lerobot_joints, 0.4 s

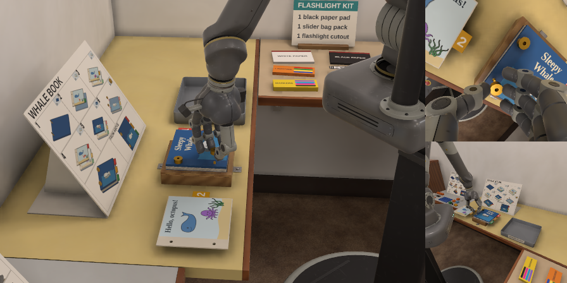R joints -78 28 -14 127 -13 28 72, 277 378 102, 16 -2 -99, 98 -13 16, 17, tips 0 -21 176, 30 18 177, 0 20 179, -30 18 177. Torso joints 757. Base. Camera -636 1039 804, 69 -50 -52, -59 -81 -1
{"j1.pos": -78.3, "j2.pos": 27.7, "j3.pos": -14.1, "j4.pos": 126.6, "j5.pos": -12.6, "j6.pos": 27.5, "j7.pos": 71.8, "grip.pos": 11, "thumb_x.pos": 0.0, "thumb_y.pos": -21.0, "thumb_z.pos": 175.6, "index_x.pos": 30.3, "index_y.pos": 17.7, "index_z.pos": 177.2, "middle_x.pos": 0.0, "middle_y.pos": 19.8, "middle_z.pos": 178.6, "ring_x.pos": -30.3, "ring_y.pos": 18.3, "ring_z.pos": 177.1, "t1.pos": 757.2, "forward.pos": 0.0, "left.pos": 0.0, "turn_left.pos": 0.0}

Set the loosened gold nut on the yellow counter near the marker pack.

{"j1.pos": -78.5, "j2.pos": 26.7, "j3.pos": -14.3, "j4.pos": 126.6, "j5.pos": -13.1, "j6.pos": 29.0, "j7.pos": 71.3, "grip.pos": 2, "thumb_x.pos": 0.0, "thumb_y.pos": -17.9, "thumb_z.pos": 174.7, "index_x.pos": 30.3, "index_y.pos": 18.6, "index_z.pos": 177.2, "middle_x.pos": 0.0, "middle_y.pos": 14.9, "middle_z.pos": 176.8, "ring_x.pos": -30.3, "ring_y.pos": 18.4, "ring_z.pos": 177.0, "t1.pos": 757.2, "forward.pos": 0.0, "left.pos": 0.0, "turn_left.pos": 0.0}
